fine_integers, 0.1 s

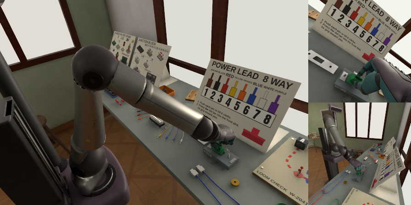R 523 -138 62, 12 8 -99, 99 6 12, 4, tips 15 31 124, 16 55 126, 7 45 63, -10 42 56, -22 42 51. Base. Camera 70 -522 650, 38 75 -53, 85 -51 -12
52345,-13769,6242,21194,22644,2122,390,1520,3145,12434,1607,5534,12588,679,4536,6294,-998,4209,5627,-2177,4153,5082,0,0,0

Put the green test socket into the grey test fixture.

52499,-13779,6028,21296,22461,2229,0,1607,4336,12069,1799,4391,12089,677,4448,6361,-1045,4159,5690,-2107,4068,5148,-11,-7,1
